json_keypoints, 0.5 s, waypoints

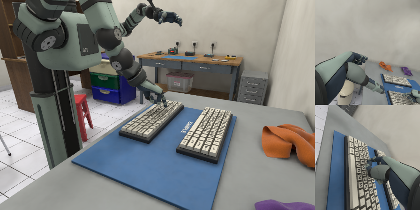R 462 -183 50, 1 0 -100, 85 52 1, 0, tips 27 66 79, 24 93 102, 5 34 54, -8 32 49. L 446 223 343, 22 -88 -42, -98 -20 -9, 81, tips 13 10 103, 18 -89 104, 3 -89 105, -11 -90 102. Base. Camera 620 -776 311, -21 90 -37, 97 23 0
{"right": {"points": [460.7, -182.4, 170.2, 453.4, -188.1, 50.1, 470.5, -177.7, 50.2], "thumb": [27.5, 65.8, 79.4], "index": [24.3, 92.6, 102.0], "middle": [4.7, 34.1, 53.7], "ring": [-8.1, 31.7, 49.3]}, "left": {"points": [419.3, 328.6, 393.7, 396.8, 213.1, 338.3, 494.9, 233.2, 347.9], "thumb": [12.6, 10.3, 103.3], "index": [17.8, -89.0, 104.3], "middle": [3.4, -89.5, 105.3], "ring": [-10.6, -90.1, 102.1]}, "base": [0.0, 0.0, 0.000]}

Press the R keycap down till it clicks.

{"right": {"points": [460.9, -182.6, 155.1, 453.5, -188.4, 35.0, 470.9, -177.8, 35.2], "thumb": [27.4, 65.8, 79.4], "index": [24.2, 92.6, 102.1], "middle": [4.7, 34.2, 53.6], "ring": [-8.1, 31.7, 49.2]}, "left": {"points": [419.4, 328.7, 393.6, 396.8, 213.1, 338.2, 494.9, 233.2, 347.6]}}
